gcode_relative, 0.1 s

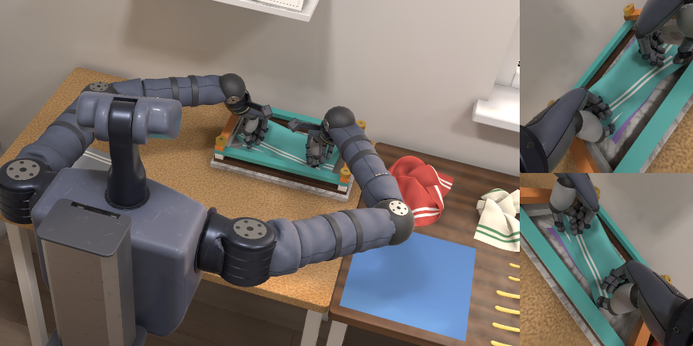R 610 -254 822, -14 0 -99, 92 37 -13, 13, tips 15 33 125, 21 60 125, 4 61 125, -13 62 122, -28 64 109. L 638 -87 819, -14 0 -99, -92 38 13, 13, tips 15 -33 124, 21 -61 125, 4 -61 125, -13 -62 122, -28 -63 109. Base. Camera -839 -427 2144, 71 15 -69, 28 -96 8

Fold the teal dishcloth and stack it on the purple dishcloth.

T1 G91 G1 X0.0 Y-0.1 Z-0.4 A0.0 B0.0 C0.0 S12.5
T2 G91 G1 X0.2 Y-0.3 Z-0.6 A0.0 B0.0 C0.0 S13.2
